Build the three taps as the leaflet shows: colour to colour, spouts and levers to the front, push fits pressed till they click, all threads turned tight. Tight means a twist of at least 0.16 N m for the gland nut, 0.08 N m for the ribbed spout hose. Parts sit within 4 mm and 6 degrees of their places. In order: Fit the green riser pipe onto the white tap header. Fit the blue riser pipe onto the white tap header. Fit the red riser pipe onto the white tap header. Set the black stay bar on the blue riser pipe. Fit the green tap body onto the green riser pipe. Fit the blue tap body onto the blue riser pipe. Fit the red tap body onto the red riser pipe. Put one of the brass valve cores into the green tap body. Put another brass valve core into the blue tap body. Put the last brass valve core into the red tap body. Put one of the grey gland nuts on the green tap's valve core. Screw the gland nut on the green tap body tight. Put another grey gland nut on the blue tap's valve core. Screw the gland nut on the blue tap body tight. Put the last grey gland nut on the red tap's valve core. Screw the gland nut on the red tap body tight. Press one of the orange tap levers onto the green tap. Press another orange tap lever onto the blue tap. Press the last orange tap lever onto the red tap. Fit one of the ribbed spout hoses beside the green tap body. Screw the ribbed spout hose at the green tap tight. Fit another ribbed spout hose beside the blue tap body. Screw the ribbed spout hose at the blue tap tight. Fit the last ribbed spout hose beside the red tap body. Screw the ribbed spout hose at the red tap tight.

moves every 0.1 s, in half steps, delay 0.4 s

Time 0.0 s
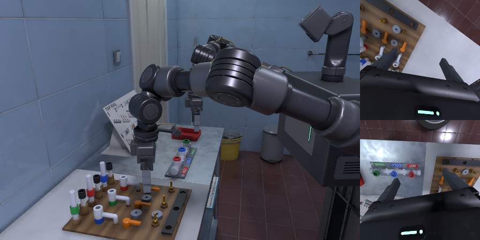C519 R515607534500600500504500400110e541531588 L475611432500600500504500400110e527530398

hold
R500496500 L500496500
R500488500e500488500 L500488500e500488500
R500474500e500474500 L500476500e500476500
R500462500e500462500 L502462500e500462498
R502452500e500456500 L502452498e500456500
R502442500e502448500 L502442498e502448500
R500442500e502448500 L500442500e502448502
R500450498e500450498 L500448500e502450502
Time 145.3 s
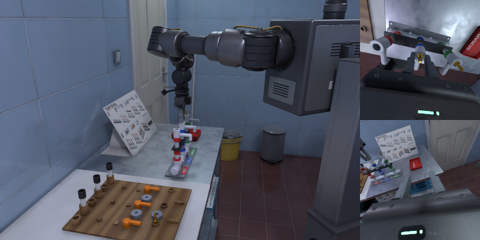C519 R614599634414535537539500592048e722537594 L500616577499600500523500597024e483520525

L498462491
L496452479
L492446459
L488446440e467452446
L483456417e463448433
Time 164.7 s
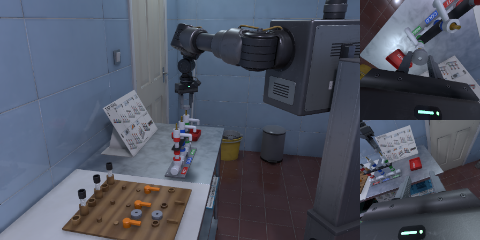C519 R614599634414535537539500592048e722537594 L506608602499600500410499457040e504518544

L500512502
L498514500
L500512500
L500512500
L500512500
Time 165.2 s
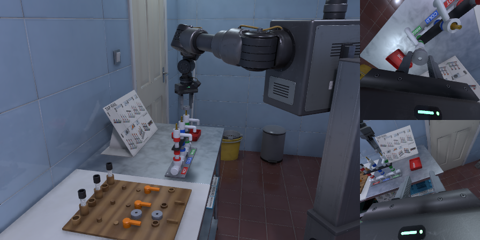C519 R614599634414534537539500592048e722537594 L506609602500600500410500457040e505519544

L500512500
L500512500
L500512500
L500514498
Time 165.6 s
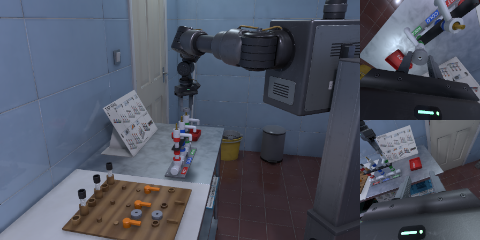C519 R614599634414535537539500592048e722537594 L506611602500600500410500457040e505521545

L500514498
L500512500
L500510500
L500512500
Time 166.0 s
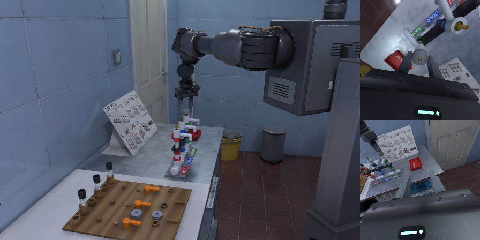C519 R614599634414535537539500592048e722537594 L506614602500600500410500457040e505522545

L500512500
L500514500
L500512500
L500516500
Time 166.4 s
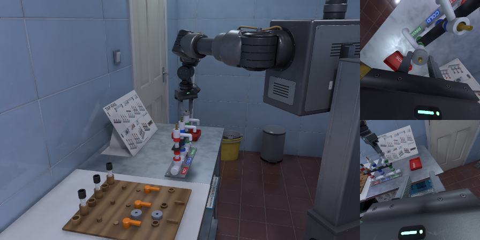C519 R614599634414535537539500592048e722537594 L506616602500600500410500457040e506524545

L498522500
L498502502
hold
hold
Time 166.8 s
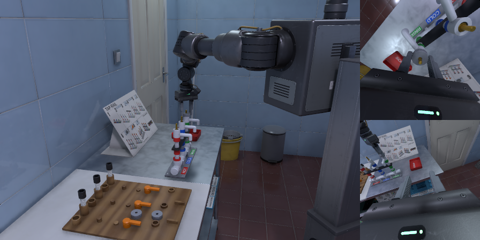C519 R614599633414534537539500592048e722537594 L506617602500600500410500457040e506525545

hold
hold
hold
L500504500500546500500
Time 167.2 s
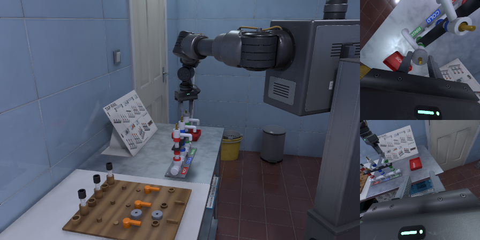C519 R614599634414535537539500592048e722537594 L506617602500600500410500457040e506525545

L500506500500594500500
L500508500500624500500
L500508500500628500500
L500508500500630500500e502490500
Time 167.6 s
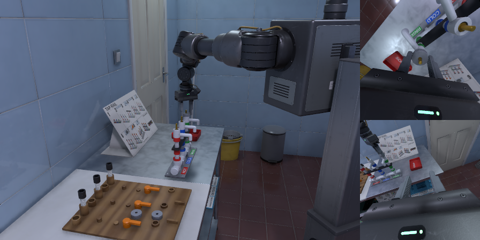C519 R614599633414534537539500592048e722537594 L506617602500600500409500458040e506526545

L500508500500630500500e498500500
L500508500498630500500e502504502
L498506498498628500500e502502500
L498506498500628500500e498500500
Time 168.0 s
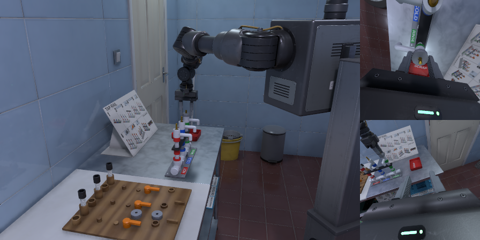C519 R614599633414534537539500592048e722537594 L506617602500600500407500536040e507522546

L498506498500630500500e498500500
Re500500502 L498506498500628500500e500502500
L498506498500628500500e498504500
L498506500500628502500e498506500
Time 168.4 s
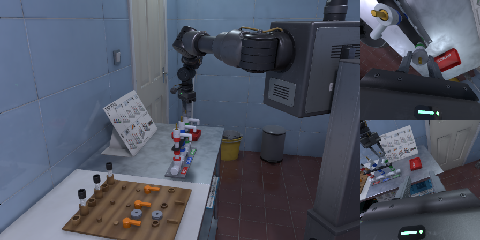C519 R614599633414534537539500592048e723537594 L507618602500600500466500594040e507522546

L498506500500628502500e500502500
L498506500500628500500e500502500
L498506500500630500500e500502500
Re504506499 L498506500500630500500e500506500
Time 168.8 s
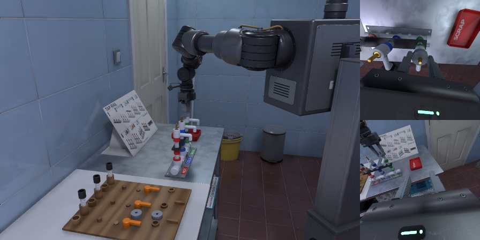C519 R614599633414534537539500592048e722536595 L507618602500600501549499587040e506521546

L498506500500628502500e500504500
L498506500500628502500e500502500
L498506500500626502500e500502500
L498506500500628502500e500508500
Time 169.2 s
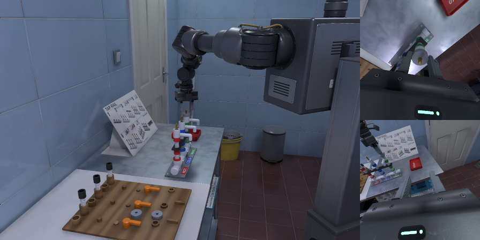C519 R614599633414534537539500592048e722536595 L506618602500600501598500520040e506521545

L498506502500620500500
L498506502500582500500
hold
hold
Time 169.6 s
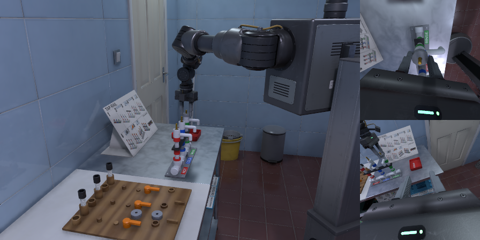C519 R614599633414534537539500592048e722536594 L506618602500600500579500439040e506521545

hold
L498502502
hold
hold
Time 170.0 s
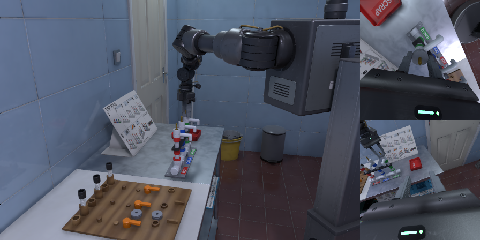C519 R614599633414534537539500592048e722536594 L506618602500600500544500410040e507521546

hold
L500500500500500500500
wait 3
L500500500500500500510
L500500500500500500507
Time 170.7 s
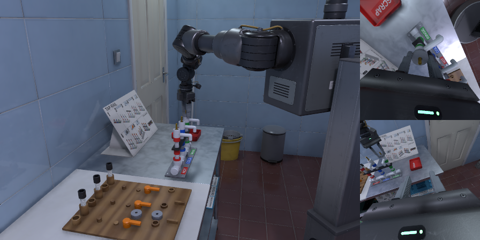C519 R614599633414534537539500592048e722536594 L506618602501600500543500410040e507521546

hold
hold
L500500500
L500502500502470502500
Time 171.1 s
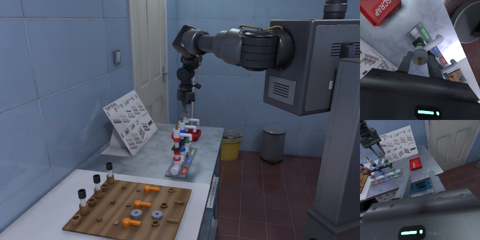C519 R614599634414534537539500592048e722536594 L506618602501600500543499410045e507521546

L500502498502424502500
L498502498500388500500
L498500500500374500500
L500502500500374500500
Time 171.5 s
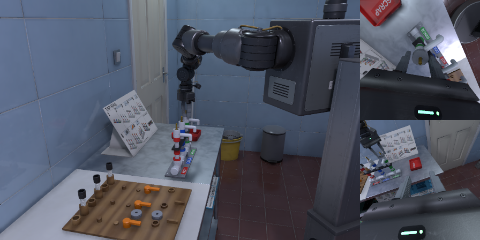C519 R614599634414535537539500592048e722536594 L506618602501600500543499410047e507521546

L502500498500374500500
L500500498500374500500
L500500500500374500500e502506502
L500500500500374500500
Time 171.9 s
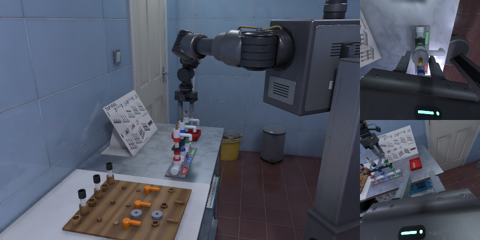C519 R614599634414535537539500592048e722536594 L506618602500600500593500463047e506525545

L502498500500372500500e502496502
L502500500500372500500e502496500
L500500500500372500500e502496502
L500500500500372500500e502502502
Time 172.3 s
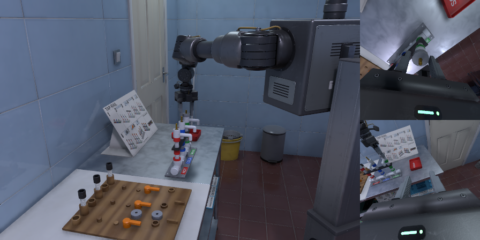C519 R614599634414535537539500592048e722536594 L506618602500600500593500535047e505529544

L500500500500374500500e502502500
L500500500500374500500e502500502
L500500500500374500500e500500498
L500500500500372500500e500500498
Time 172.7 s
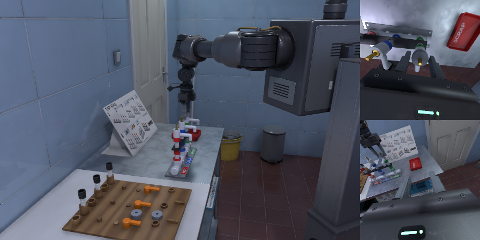C519 R614599634414534537539500592048e722537594 L506618602500600500524500597047e505528545

L500500500500372500500e500502498
L500498502500374500500e503498503
L500500500500374500500e502500500
L498500500500374500500e500500500
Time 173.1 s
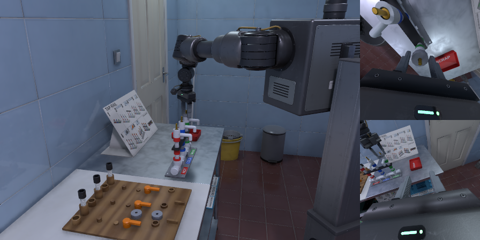C519 R614599634414535537539500592048e722536594 L506618602500600500442500582047e506528545

L498500500500374500500e500502498
L498500500500402500500
L500498500500448500500
L500500498
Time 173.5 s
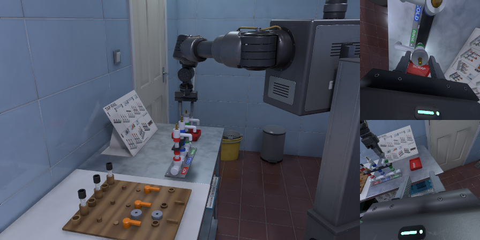C519 R614599634414534537539500592048e722536594 L506618602500600500402500521047e506528545

hold
hold
L500500500500502500460
L500500500500502500460
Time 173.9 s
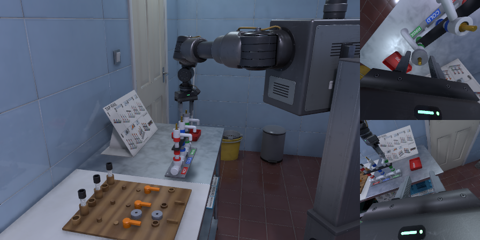C519 R614599634414535537539500592048e722536594 L506618602500600500410500456047e506529545

L500500500500500500460
L500500500500500500460
L500500498500500500490
L500500498500500498490
L500500500500510498490
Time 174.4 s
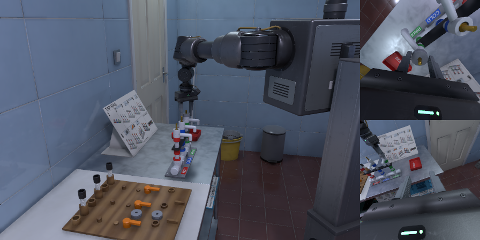C519 R614599634414535537539500592048e722536594 L506618602500600500410500457043e506529545

L500500500500552500500
L500500500500596500500
L500500500500622500500
L500500500500626498500e502468502
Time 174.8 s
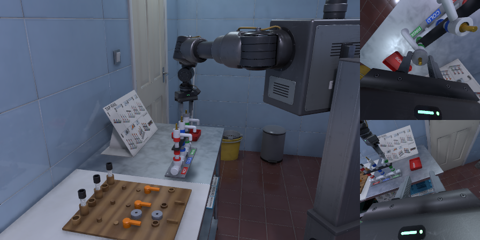C519 R614599634414535537539500592048e722536594 L506618602500600500410500457040e506529545

L500500498500626500500
L500500498500626500500
L500500498498626500500e505490503
L498500498498626500500e502500502
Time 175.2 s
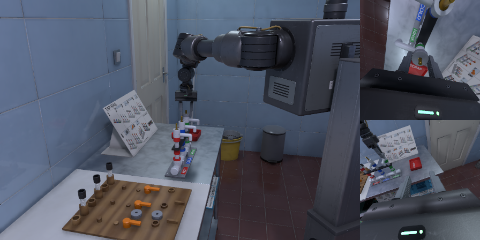C519 R614599634414534537539500592048e722536594 L506618602500600500402500519040e506527545

L498500498500626500500
L498500498500626500500e498498500
L498500498500626502500e502500502
L498500500498626502500e503502503
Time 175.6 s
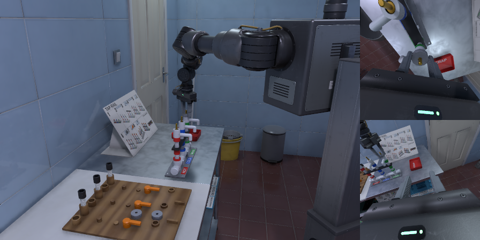C519 R614599634414534537539500592048e722537594 L507618602500600500450500586040e507522546

L498500500498626500500e505498505
L498500498500628502500e498500502
L498500500500626502500e500500502
L498500500500628502500e502502498
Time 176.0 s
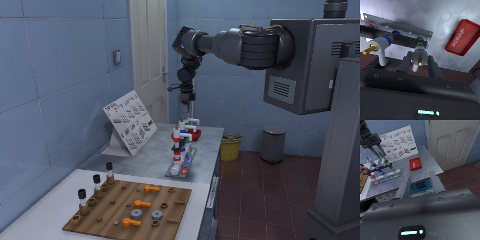C519 R614599634414534537539500592048e722536594 L507618602500600500522500598040e506522545

L498500500500628502500e504500501
L498500500500628502500e502500502
L498500500500628502500e502502500
L498500500500628502500e500502502
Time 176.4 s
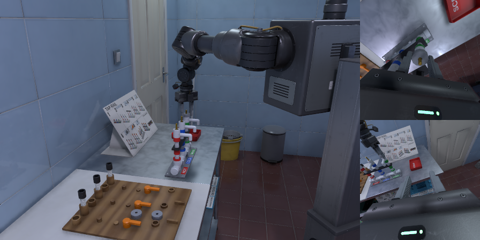C519 R614599634414534537539500592048e722536594 L506619602500600500592500538040e506522545

L498500502500626500500e502498502
L498500500502618500500e500498500
L500500500502576500500
hold
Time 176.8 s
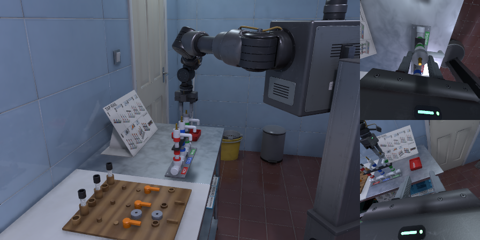C519 R614599634414534537539500592048e722537594 L506619602500600500589500455040e506522545

L500498500502506500500
hold
L500498500502500500510
L500498500502500500507
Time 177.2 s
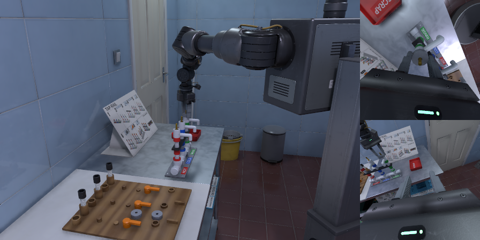C519 R614599634414534537539500592048e722536594 L506619602500600500544499410040e507522546

hold
hold
hold
L500500500500470500500
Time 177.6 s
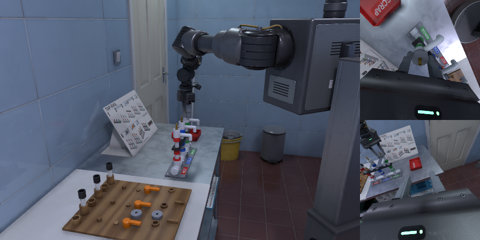C519 R614599634414535537539500592048e722536595 L506619602500600500543500410040e506522546

L500500500500424500500
L500502500500386500500
L500502498500374500500
L500500498500374500500
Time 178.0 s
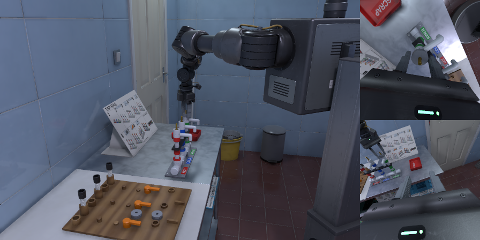C519 R614599633414534537539500592048e722536595 L506618602500600500544500410047e506521545

L502500498500374500500
L502500500500374500500e502514502
L502500500498372500500e506504501
L502498502500374500500e503498503
